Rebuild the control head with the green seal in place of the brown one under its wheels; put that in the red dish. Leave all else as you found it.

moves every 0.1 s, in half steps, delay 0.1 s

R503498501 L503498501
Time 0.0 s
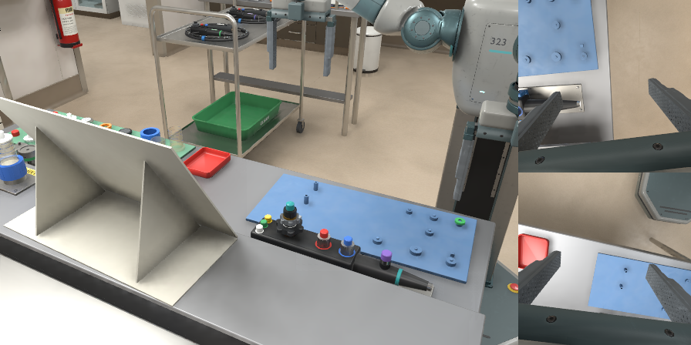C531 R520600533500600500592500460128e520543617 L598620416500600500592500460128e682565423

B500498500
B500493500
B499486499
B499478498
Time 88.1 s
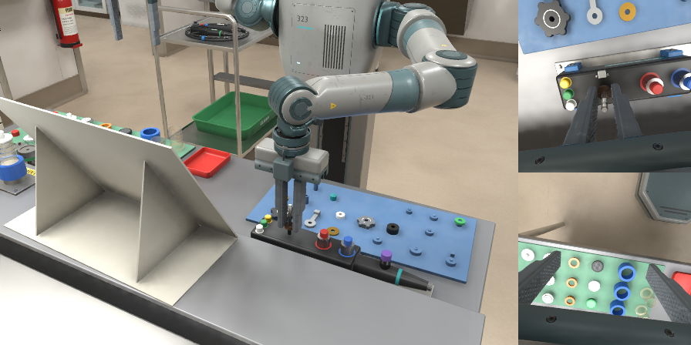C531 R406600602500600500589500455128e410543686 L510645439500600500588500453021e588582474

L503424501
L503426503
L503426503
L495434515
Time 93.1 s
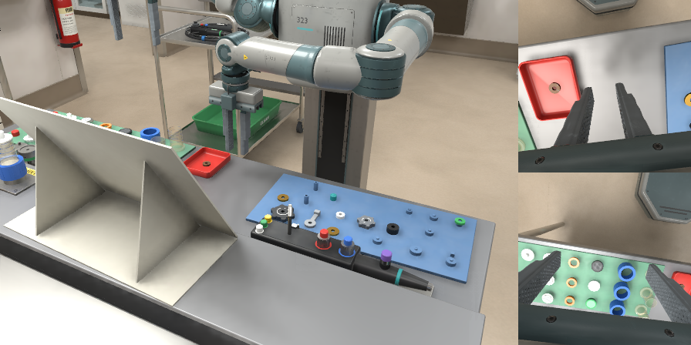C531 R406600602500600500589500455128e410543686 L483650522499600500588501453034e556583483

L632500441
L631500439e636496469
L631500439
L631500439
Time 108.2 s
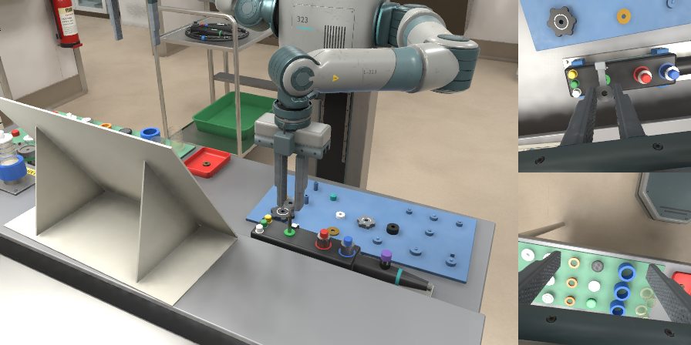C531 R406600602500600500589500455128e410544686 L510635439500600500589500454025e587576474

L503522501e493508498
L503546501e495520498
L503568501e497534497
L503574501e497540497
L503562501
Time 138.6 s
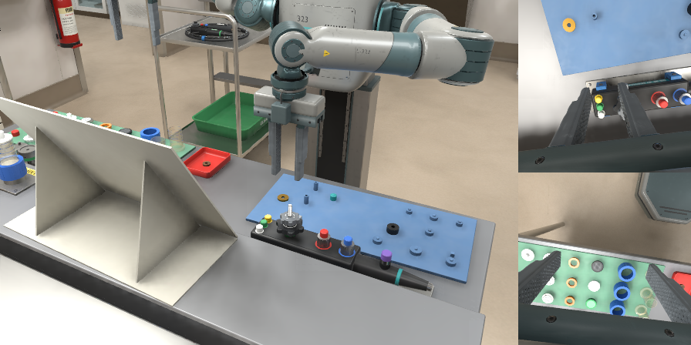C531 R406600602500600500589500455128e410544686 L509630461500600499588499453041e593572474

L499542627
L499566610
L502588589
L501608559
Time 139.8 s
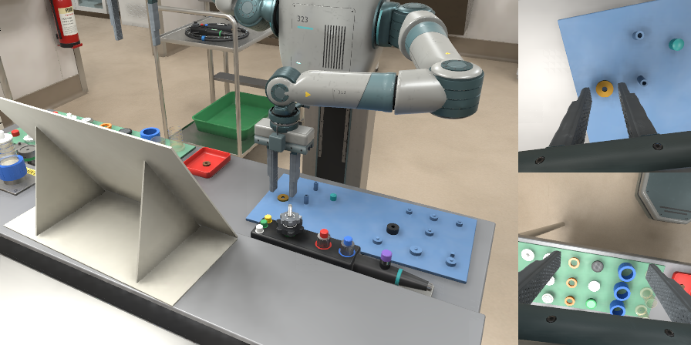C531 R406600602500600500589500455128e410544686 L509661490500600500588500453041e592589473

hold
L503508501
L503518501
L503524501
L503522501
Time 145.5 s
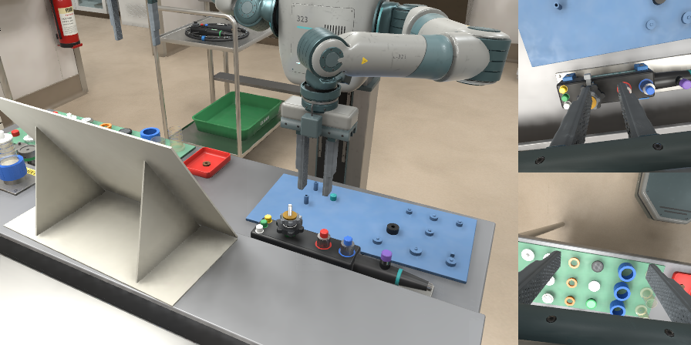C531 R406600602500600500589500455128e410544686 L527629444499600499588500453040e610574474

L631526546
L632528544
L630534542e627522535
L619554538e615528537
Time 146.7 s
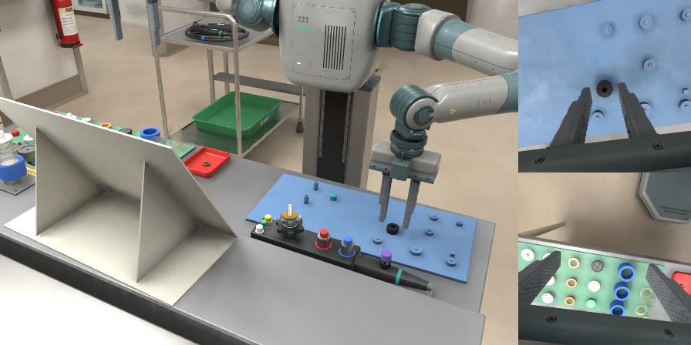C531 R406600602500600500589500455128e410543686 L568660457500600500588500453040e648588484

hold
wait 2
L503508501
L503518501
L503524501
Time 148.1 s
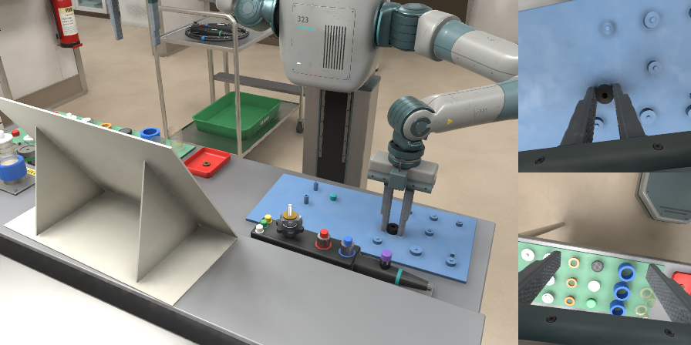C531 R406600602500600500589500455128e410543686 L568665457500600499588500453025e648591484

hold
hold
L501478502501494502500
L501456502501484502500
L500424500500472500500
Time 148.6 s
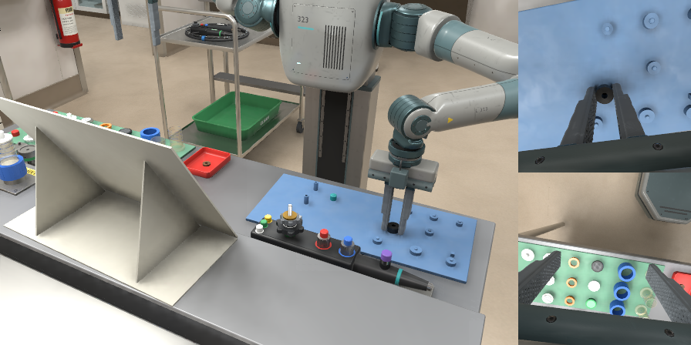C531 R406600602500600500589500455128e410543686 L568662457500600499590500456025e649589484

L498404501500464500500
L489396498500458500500
L479402495502456499500
L462414489502454499500e456458480
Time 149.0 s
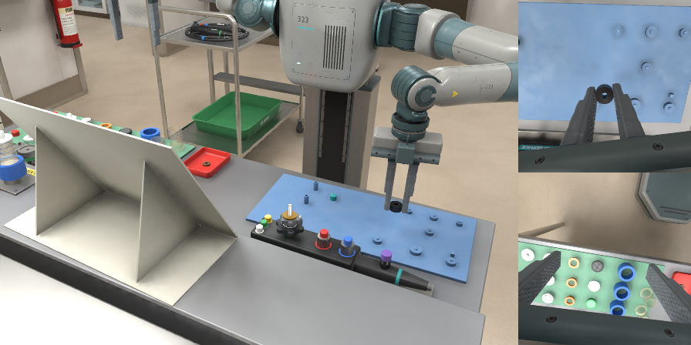C531 R406600602500600500589500455128e410543686 L567648457500600499597500475025e648585484

L447426484502454499500
L429440478500454500500
L415456475500456500500
L403466471498456501500
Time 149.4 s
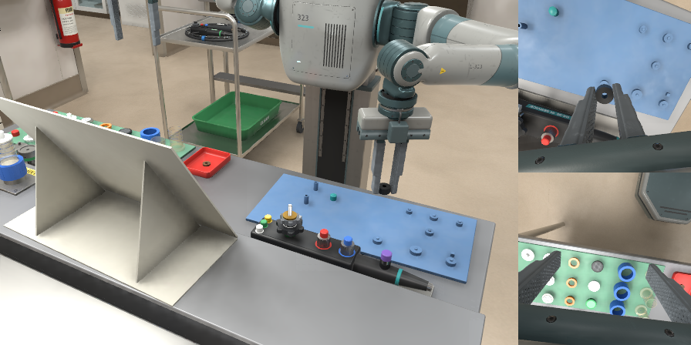C531 R406600602500600500589500455128e410543686 L557636453500600500600500502025e639578480

L396472469498456501500
L391476467498454501500
L391476467498454501500e377478481
L391476467498454501500e380478488
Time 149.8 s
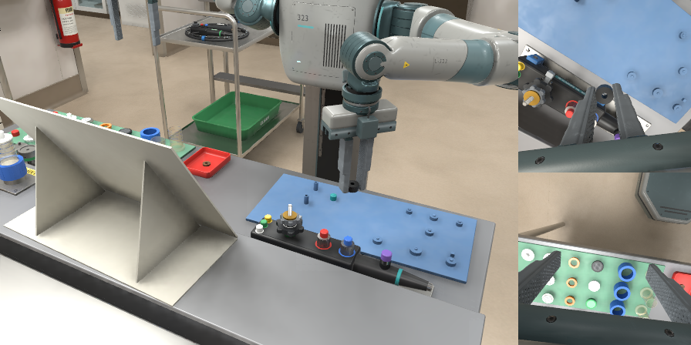C531 R406600602500600500589500455128e410543686 L539631448501600501596499529025e621575475

L391476467498456501500e376476494
L393478466498456501500
L398484468496458501500
L420504475496466501500
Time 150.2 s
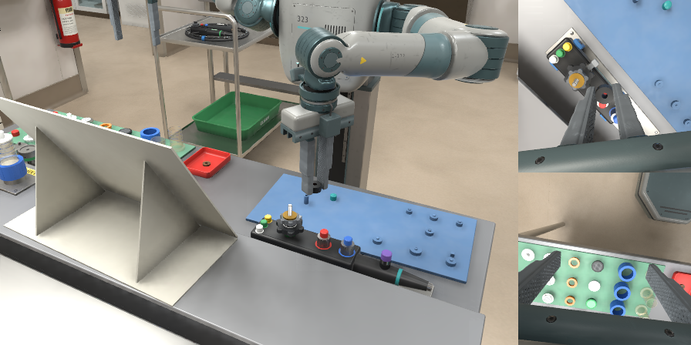C531 R406600602500600500589500455128e410543686 L519628442501600501584499554025e599571474

L448524481496478501500
L475532490
L492528497
L500524500
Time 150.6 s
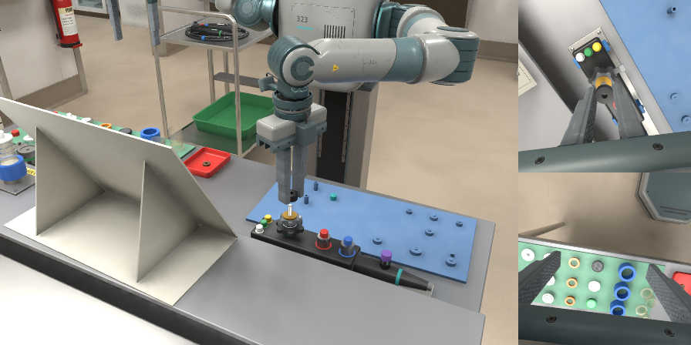C531 R406600602500600500589500455128e410543686 L510632439501600500577500564025e587573475

L503520501
L503514501
hold
hold
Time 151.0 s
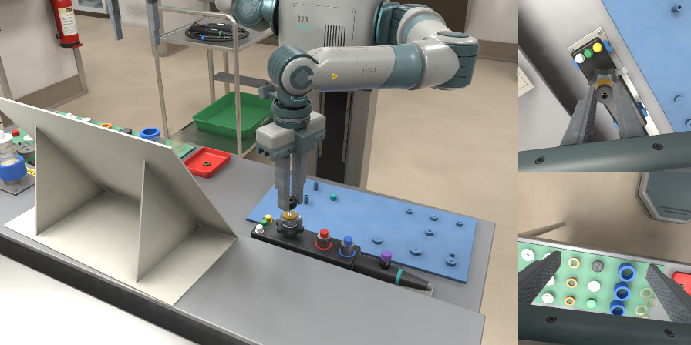C531 R406600602500600500589500455128e410543686 L510635439500600499577500564025e587574475

hold
L503506501
L503514501
L503520501
L503520501500506500500
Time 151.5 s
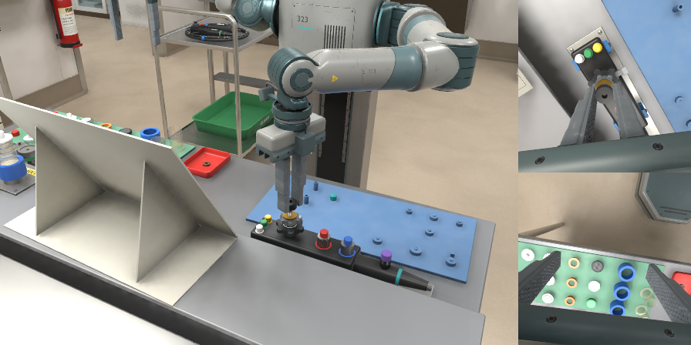C531 R406600602500600500589500455128e410543686 L510636439500600500577500564025e587575474

L503512501500544500500
L503504501500586500500e494502500
L503498501500618500500
L503498501500630500500
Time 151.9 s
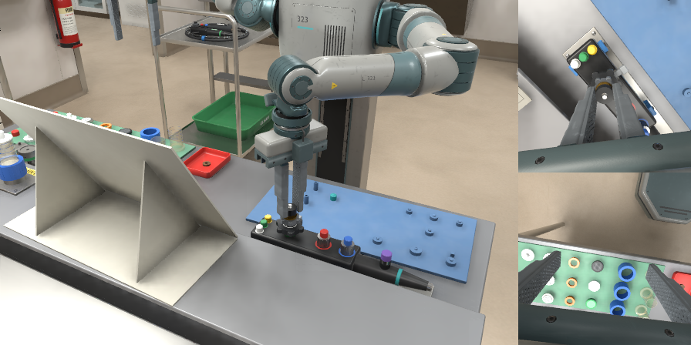C531 R406600602500600500589500455128e410543686 L510638439500600500589500546025e587577474

L503498501500634500500
L503498501500634500500e496504500
L503498501500634500500
L503500501500634500500
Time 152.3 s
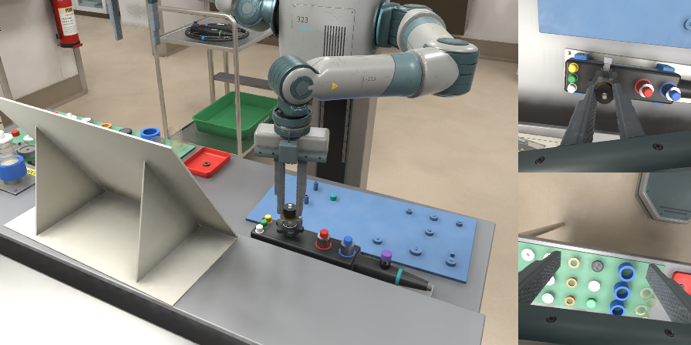C531 R406600602500600500589500455128e410543686 L510639439500600500595500469025e587578474

L503500501499636498500e492498501
L503500501499636498500
L503500501499636498500
L503500501499634498500
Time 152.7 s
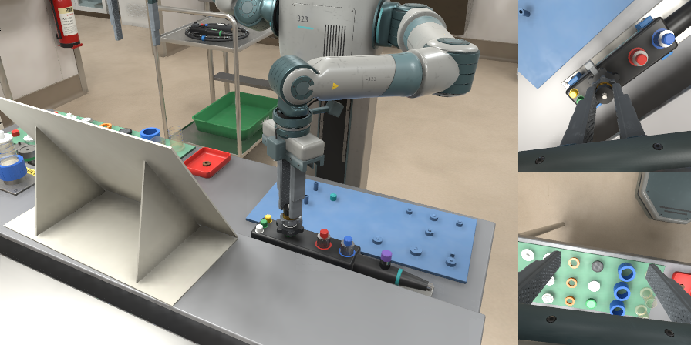C531 R406600602500600500589500455128e410543686 L510639439500600500544500410025e588578474

L503500501499634498500e496502501
L503500501500634500500
L503500501500636500500
L503500501500636500500
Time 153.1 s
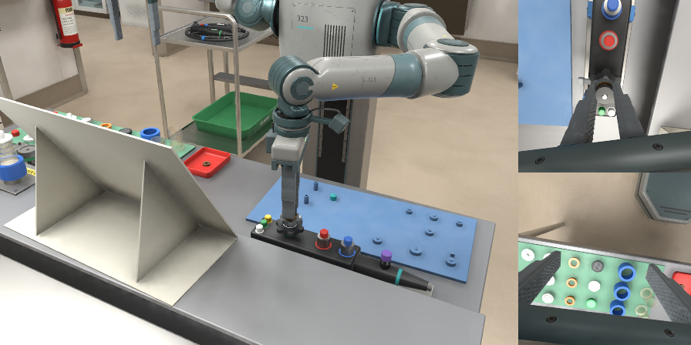C531 R406600602500600500589500455128e410543686 L510639439500600500465500406025e587578474

L503500501500634500500e494504500
L503500501500634500500
L503500501500634500500
L503500501500636500500e496500501
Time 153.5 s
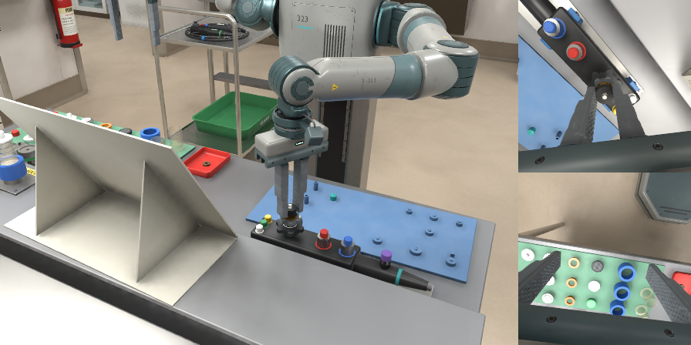C531 R406600602500600500589500455128e410543686 L510639439500600500408500460025e587579474

L503500501500636500500
L503500501500634500500
L503500501500634500500
L503500501500628500500e494500500
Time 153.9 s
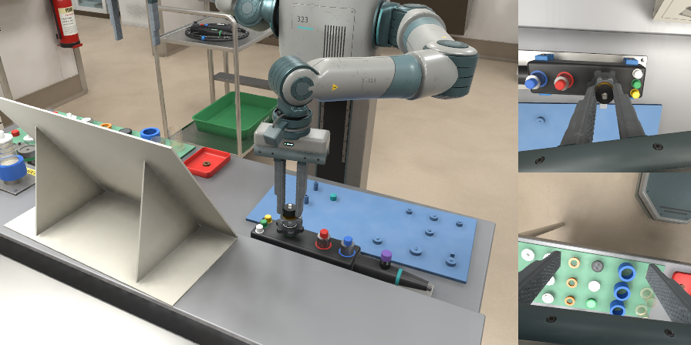C531 R406600602500600500589500455128e410543686 L510639439500600500412500548025e587579474

L503500501500590500500
L503500501500548500500
hold
hold
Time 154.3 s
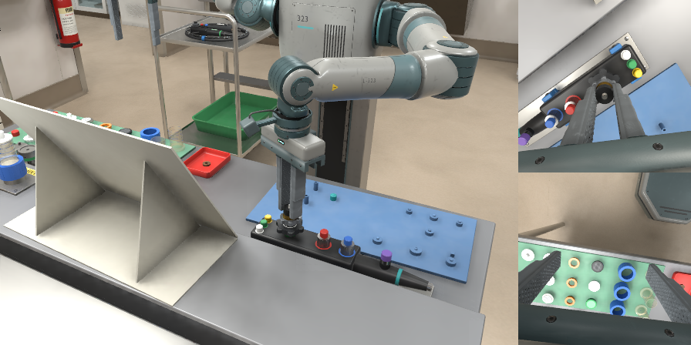C531 R406600602500600500589500455128e410543686 L510639439500600500444500583025e587579474

hold
hold
L503500501500500500510
hold
hold
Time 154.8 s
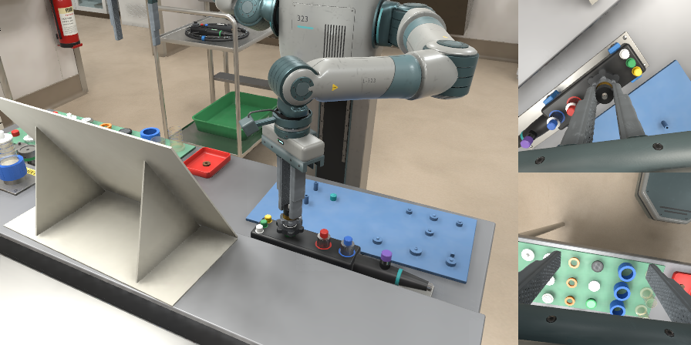C531 R406600602500600500589500455128e410543686 L510639439500600500446500584035e587579474

hold
L503496501500474500500
L503496501500430500500
L503496501498390501500
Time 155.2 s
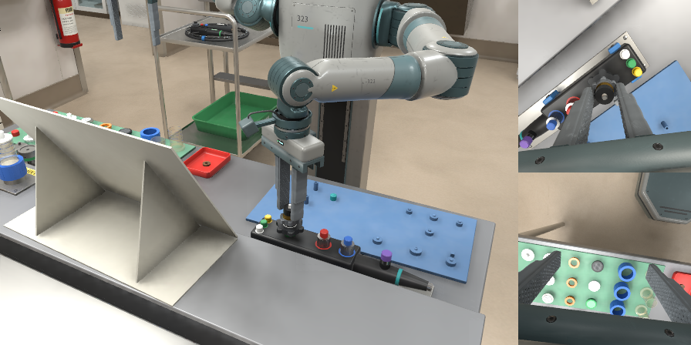C531 R406600602500600500589500455128e410543686 L510639439500600500443500583035e587579474

L503498501498370501500e498498501
L503498501500364500500
L503498501500362500500
L503498501500362500500e496500501
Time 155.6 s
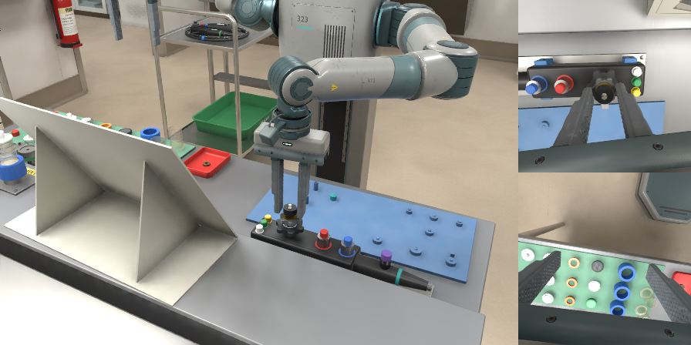C531 R406600602500600500589500455128e410543686 L510639439500600500404500527035e587579474

L503498501500362500500
L503498501500362500500e499494503
L503498501500362500500
L503498501498362501500
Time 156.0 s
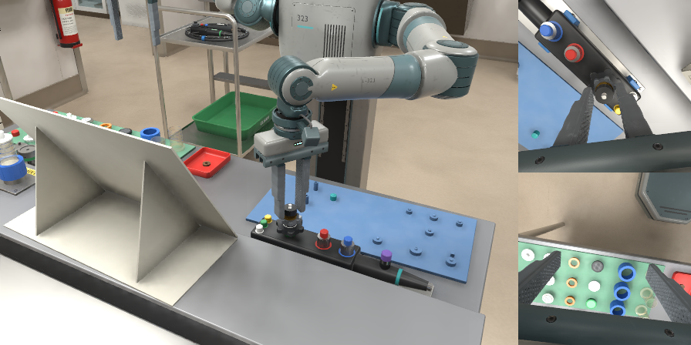C531 R406600602500600500589500455128e410543686 L510639439500600500415500447035e587579474

L503498503500362500500
L505498502500362500500e494498500
L504498500500360500500
L503498501500360500500
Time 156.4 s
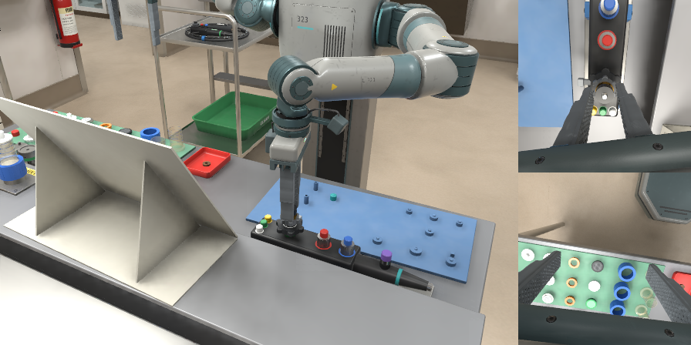C531 R406600602500600500589500455128e410543686 L510639439500600500492500400035e587578474

L503498501500362500500e496500501
L503498501500362500500
L503498501498362501500e496492501
L503500503498362501500
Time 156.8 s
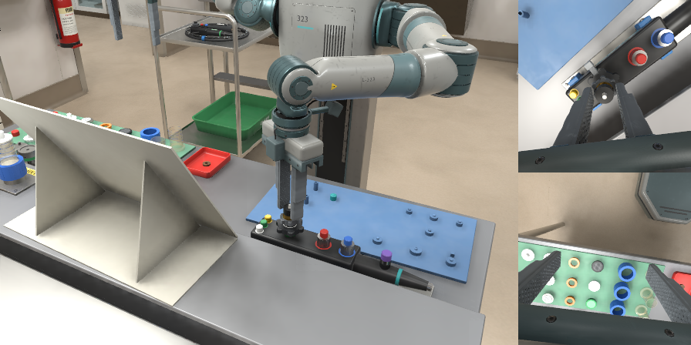C531 R406600602500600500589500455128e410543686 L510638439501600500560499420035e587578474

L503498501499362503500
L503496501501362502500
L503496501501362502500e494498500
L503498501500362500500
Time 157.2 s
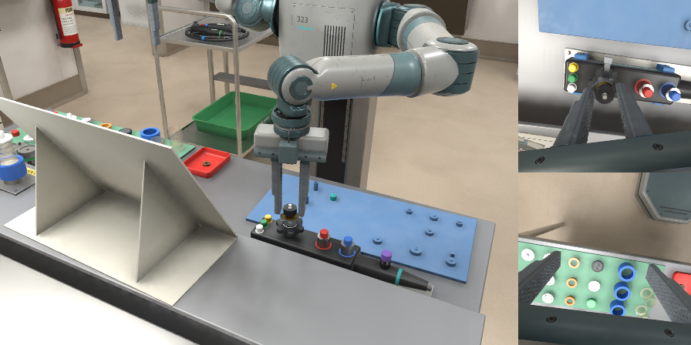C531 R406600602500600500589500455128e410543686 L510639439500600499600500490035e587578474

L503498501500360500500
L503498501500360500500e499496503
L503498501498362501500
L503496501498362501500
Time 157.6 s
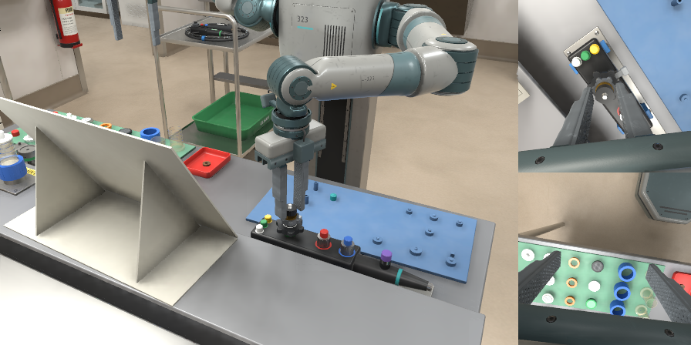C531 R406600602500600500589500455128e410543686 L510639439501600500567499574035e587576474

L503498501498362501500e496496501
L503498501501386502500
L503498501501430502500
hold
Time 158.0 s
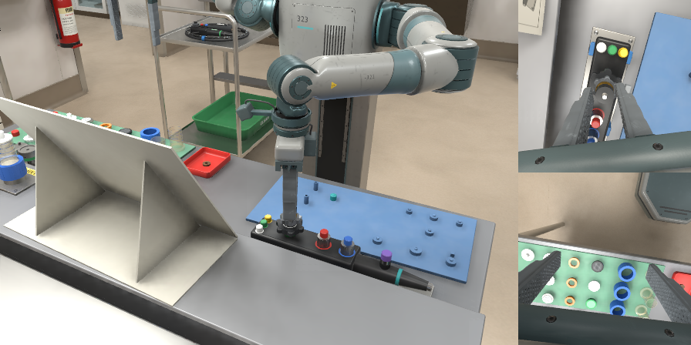C531 R406600602500600500589500455128e410543686 L510638439501600500504500600035e587576474

hold
L503498501500498500465
hold
hold
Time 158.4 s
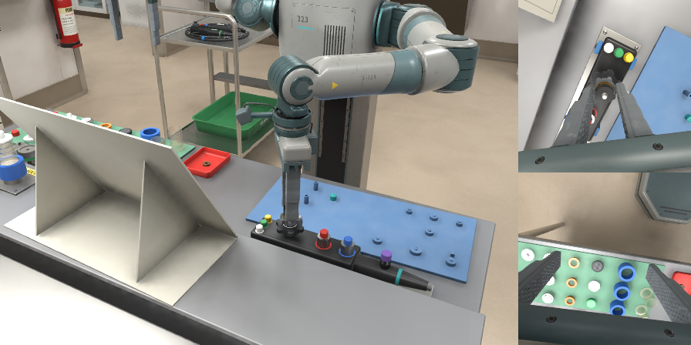C531 R406600602500600500589500455128e410543686 L510638439500600500491500600024e587576474

hold
L503498501500526500500
L503498501500570500500
L503498501500608500500e494506500
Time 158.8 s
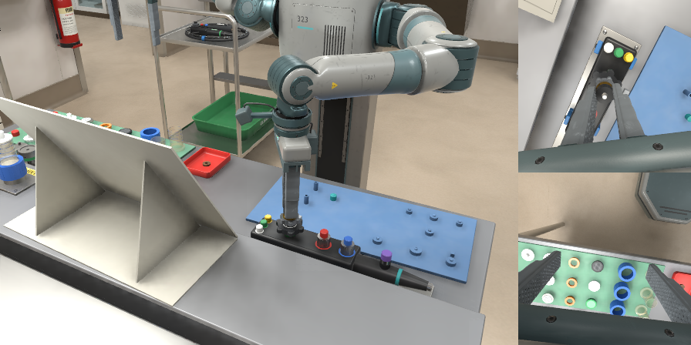C531 R406600602500600500589500455128e410543686 L510638439500600500494500600024e587576474

L503500501500630500500
L503500501500636500500e494500500
L503500501500638500500
L503500501500638500500
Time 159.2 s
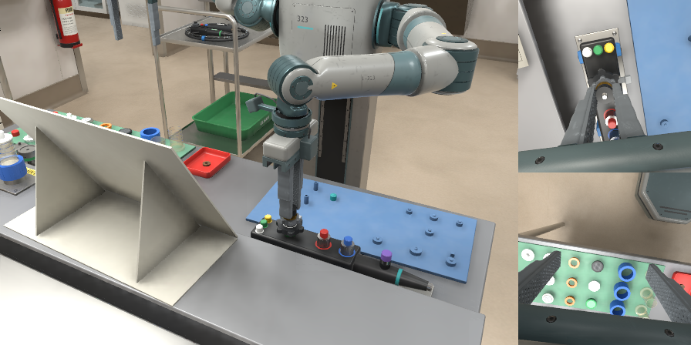C531 R406600602500600500589500455128e410543686 L510638439500600500560500580024e587577474

L503500501500638500500
L503500501500638500500e498504501
L503500501500640500500
L503500501500640500500
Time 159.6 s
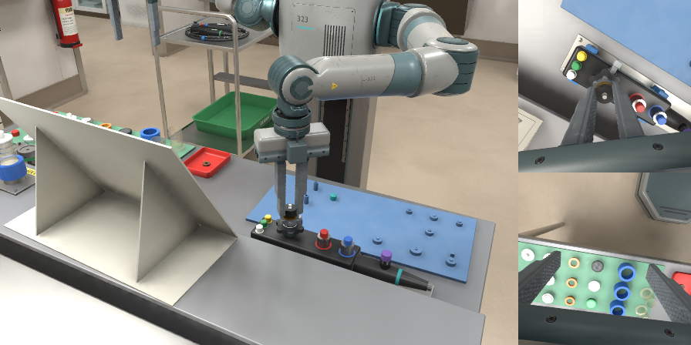C531 R406600602500600500589500455128e410543686 L510638439500600500599500511024e587577474

L503500501500638500500e491502499
L503500501500638500500
L503500501500638500500
L503500501500638500500
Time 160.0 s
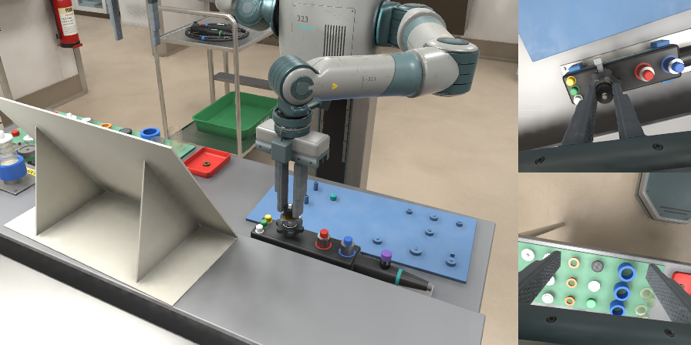C531 R406600602500600500589500455128e410543686 L510639439500600500575500434024e587578474

L503500501499638498500e492502501
L503500501500640500500
L503500501500640500500
L503500501500638500500e494500500
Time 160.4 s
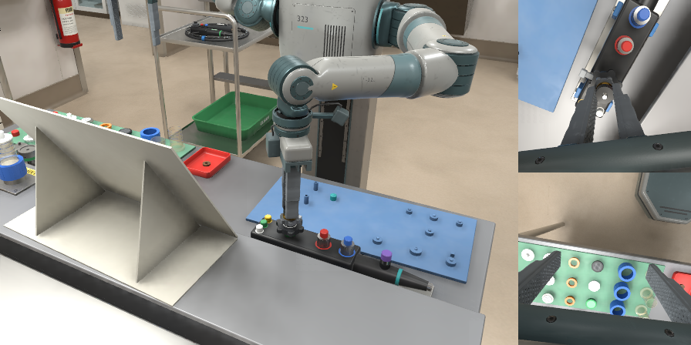C531 R406600602500600500589500455128e410543686 L510639439500600500491500400024e587578474

L503500501500638500500
L503500501500638500500
L503500501500640500500
L503500501500640500500e494500500
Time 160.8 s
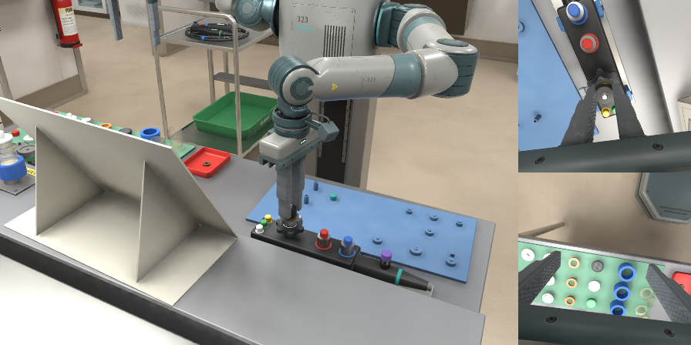C531 R406600602500600500589500455128e410543686 L510639439500600500421500439024e587579474

L503500501500638500500
L503500501500638500500
L503500501500638500500
L503500501500638500500e491502499
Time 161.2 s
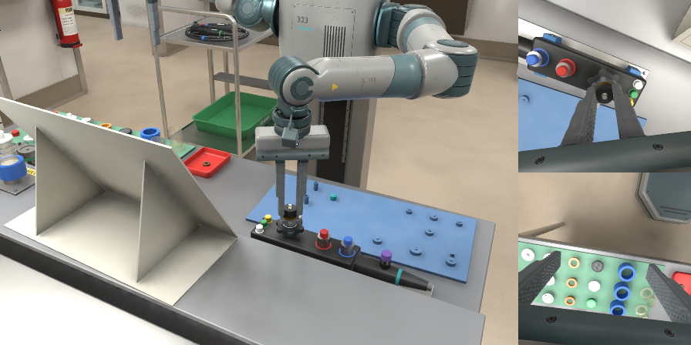C531 R406600602500600500589500455128e410543686 L510639439500600500400500507024e587579474

L503500501500638500500
L503500501500614500500
L503500501500570500500
hold
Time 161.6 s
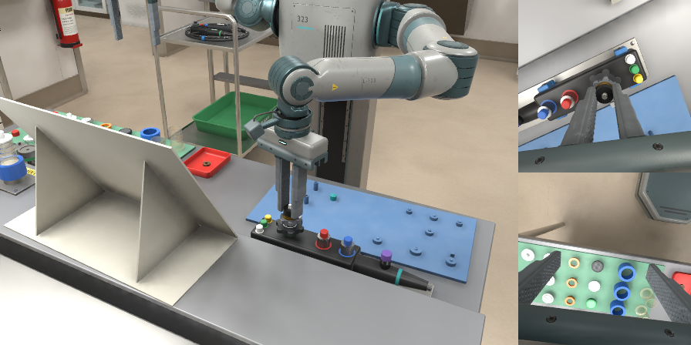C531 R406600602500600500589500455128e410543686 L510639439500600500435500576024e587579474

hold
L503500501500502500500
hold
hold
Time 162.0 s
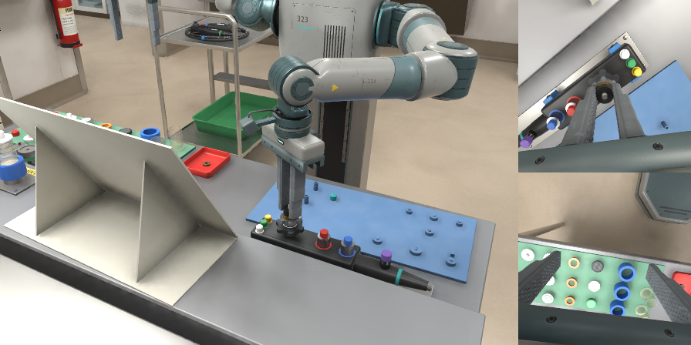C531 R406600602500600500589500455128e410543686 L510639439500600500446500584024e587579474

L503500501500500500511
hold
hold
hold
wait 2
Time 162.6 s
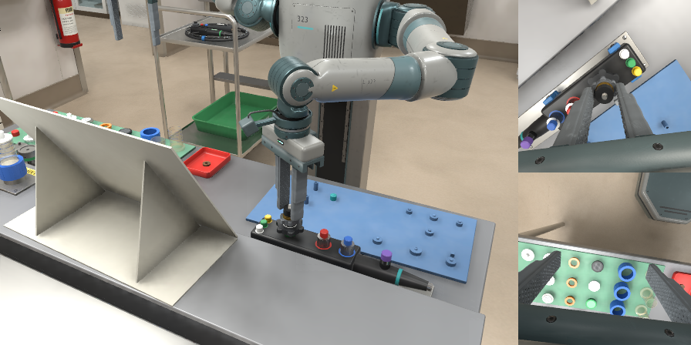C531 R406600602500600500589500455128e410543686 L510639439500600500446500584035e587580474

L503496501500490500500
L503496501500452500500
L503496501500410500500e496496501
L503498501498378501500
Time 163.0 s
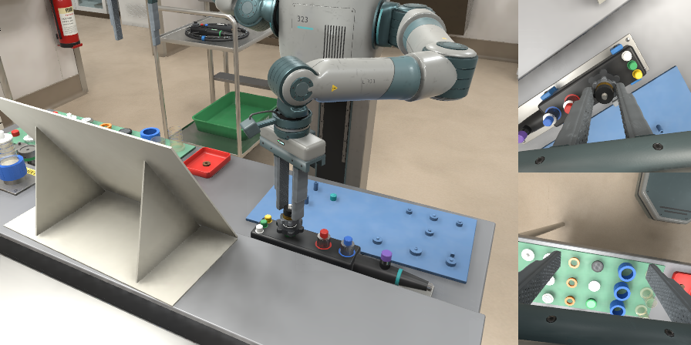C531 R406600602500600500589500455128e410543686 L510639439500600500428500569035e587580474

L503498501498366501500
L503500501500362500500e496498501
L503500501500362500500
L503498501500362500500
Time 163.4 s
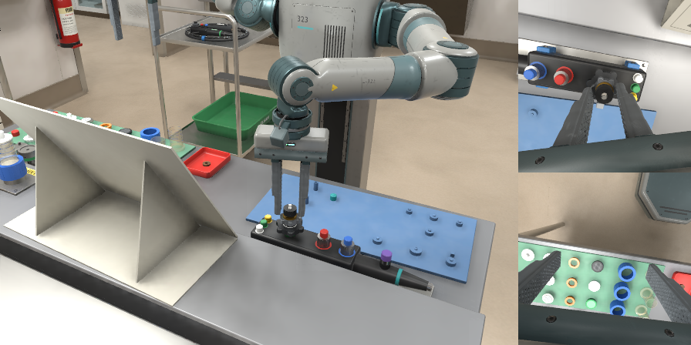C531 R406600602500600500589500455128e410543686 L510639439500600500400500506035e587579474

L503498503500362500500e494498500
L503498501500362500500
L504498500500362500500
L503498501500362500500e499498503
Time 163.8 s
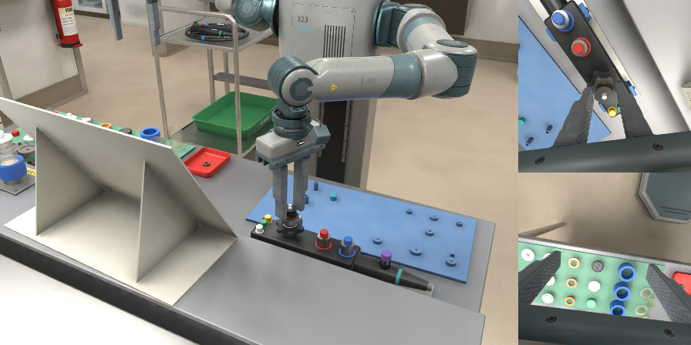C531 R406600602500600500589500455128e410543686 L510639439500600500428500431035e587579474

L503498501498362501500
L503498501498362501500
L503498503500362500500e496498501
L503498503501362502500
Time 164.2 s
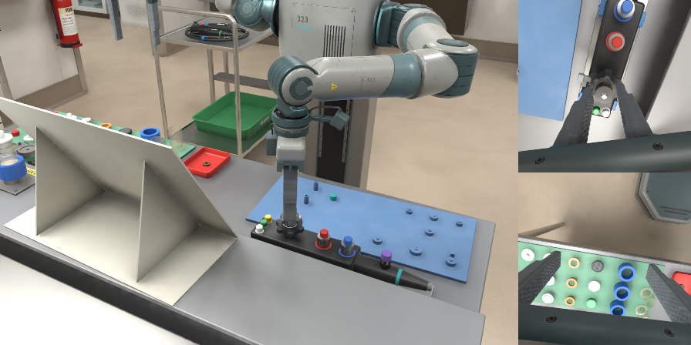C531 R406600602500600500589500455128e410543686 L510639439500600499502499400035e587578474

L503498501501362502500
L503498501500360500500e494496502
L504498500500360500500
L503498501500362500500
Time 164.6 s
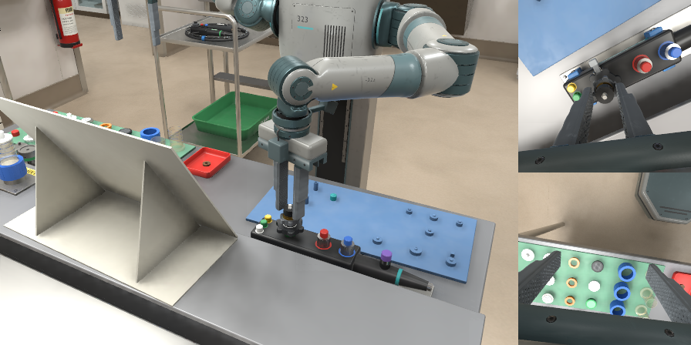C531 R406600602500600500589500455128e410543686 L510639439500600500575499434035e587578474

L503498501500362500500
L503498501501362502500e494496500
L503498501500362500500
L503498501498362501500
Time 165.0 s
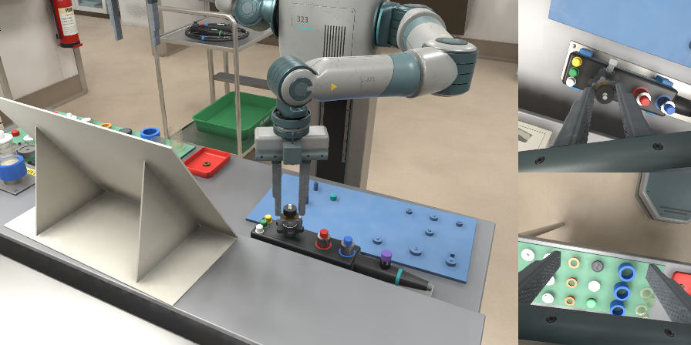C531 R406600602500600500589500455128e410543686 L510639439501600500599499511035e587578474

L503498501498362501500
L503498501499362503500e497500499
L504498500501362502500
L503498501501362502500
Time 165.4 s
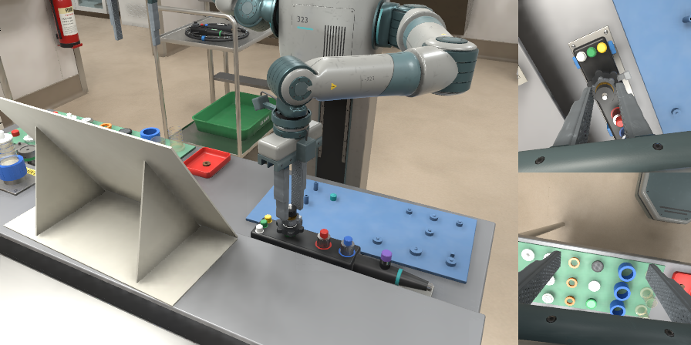C531 R406600602500600500589500455128e410543686 L510639439501600500559500580035e587577474

L503500501500368500500e494494502
L503498501500406500500
hold
hold
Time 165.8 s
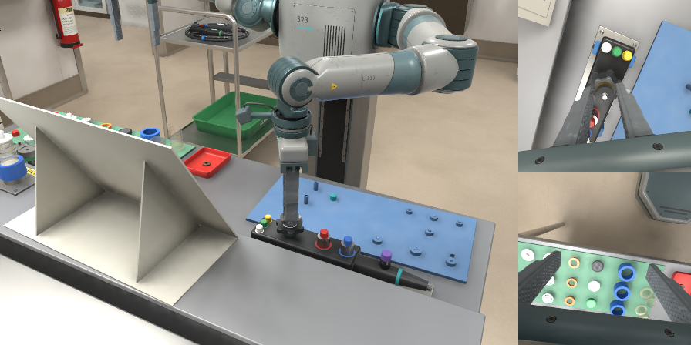C531 R406600602500600500589500455128e410543686 L510639439501600500495500600035e587576474

L503498501498496501465
hold
hold
hold
L503500501500508500500
